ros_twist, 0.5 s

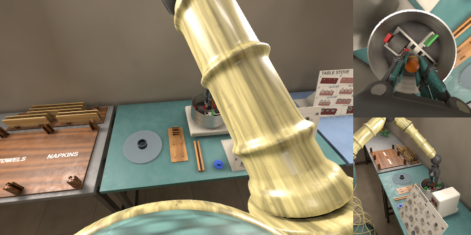R 792 -281 1033, 0 1 -100, -42 91 0, 29. Base. Camera 130 -8 1616, 68 -8 -72, -12 -99 0

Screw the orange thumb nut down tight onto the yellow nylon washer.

twist: {linear: {x: 0.006, y: -0.001, z: 0.006}, angular: {x: 0.00, y: -0.02, z: -0.03}}
gripper: {position: 0.025}
cmd_vel: {linear: {x: 0.000, y: 0.000}, angular: {z: 0.000}}
